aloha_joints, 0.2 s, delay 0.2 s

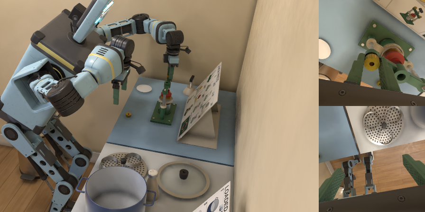R joints 150 52 -85 118 -59 106 -109, 385 -226 329, 0 0 -100, 0 -100 0, 110. L joints 131 49 -91 99 99 -96 70, 525 262 198, 0 -1 -100, 33 -94 1, 27. Torso joints 369. Base. Camera 713 -1543 1132, -11 84 -53, 98 18 9
[2.293, 0.847, -1.592, 1.728, 1.729, -1.674, 1.227, 0.25, 2.627, 0.901, -1.488, 2.056, -1.025, 1.842, -1.896, 1.00, 0.369, 0.000, 0.000, 0.000]

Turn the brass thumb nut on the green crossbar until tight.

[2.260, 0.850, -1.546, 1.730, 1.713, -1.699, 0.312, 0.19, 2.629, 0.900, -1.487, 2.055, -1.024, 1.843, -1.895, 1.00, 0.369, 0.000, 0.000, 0.000]
